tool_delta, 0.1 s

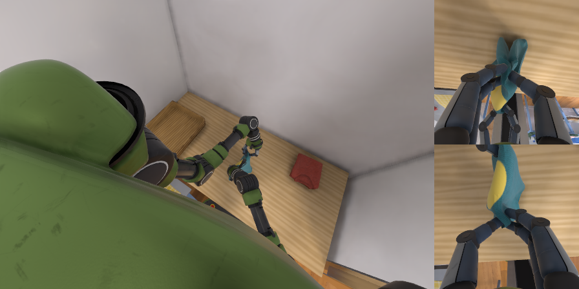R 120 833 251, 23 91 35, 83 0 -56, 0, tips 0 -11 143, 12 5 146, -12 2 146. L 191 833 357, -12 98 -17, 83 0 -56, 0, tips 0 9 144, 12 -7 146, -12 -8 146. Base. Camera 1022, 0 89 45, 100 0 0

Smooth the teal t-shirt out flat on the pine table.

R494486499500500500500t500520490i500482491m500483491 L495486503500500500500t500481490i500516492m500516492 B500500500
